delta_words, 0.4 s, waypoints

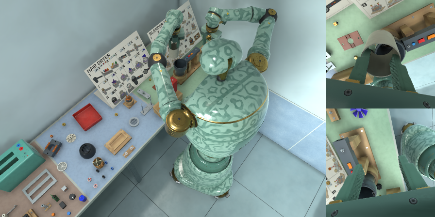R 236 983 1004, 1 100 0, 73 0 -69, 58. L 27 980 995, -1 100 0, 99 1 15, 33. Base. Camera 2029, -3 86 50, 100 4 0

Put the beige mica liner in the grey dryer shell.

R right 1 tipaway 0 L right 1 tipaway 0 open 2 B488498501
